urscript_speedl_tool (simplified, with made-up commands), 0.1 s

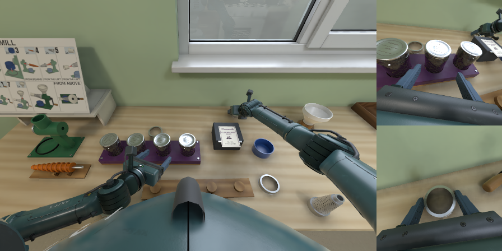R 274 543 613, 0 72 70, 100 0 -1, 72. L -116 473 282, 29 50 82, 94 0 -34, 83. Base. Head 0 47. Camera 563, 0 73 68, 100 0 0

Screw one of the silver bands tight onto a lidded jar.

right: speedl(in_tool([0.070, -0.041, -0.118, 0.14, 0.00, -0.12]), a=5)
right: rq_move(112)
left: speedl(in_tool([0.000, 0.000, 0.000, 0.00, 0.00, 0.00]), a=5)
left: rq_move(64)
set_base([0.000, 0.000, 0.00])
set_head([0.00, 0.00])
